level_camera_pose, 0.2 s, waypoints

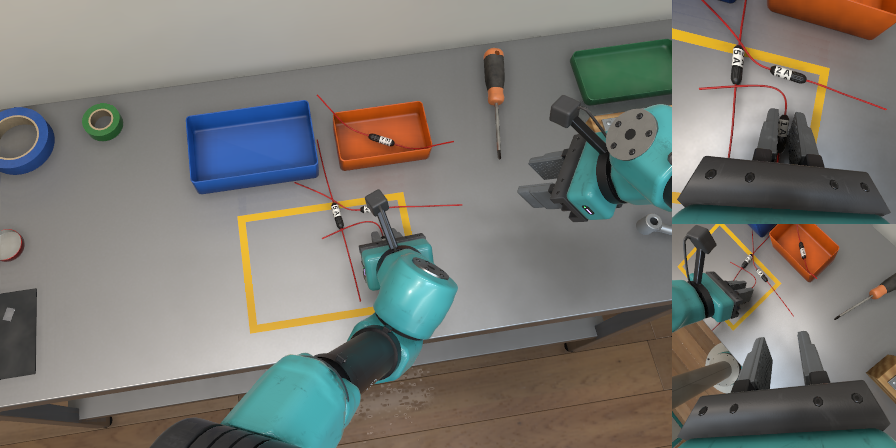R 260 720 322, -55 79 26, 43 1 90, 34. L 74 888 295, -13 78 61, 98 0 20, 16. Camera 910, 0 94 35, 100 0 0
R565680331445579526543501590034 L518722324487578561598500520016

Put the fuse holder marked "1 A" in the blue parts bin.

R565680331444579525542501591034 L518722324487578562598500520000
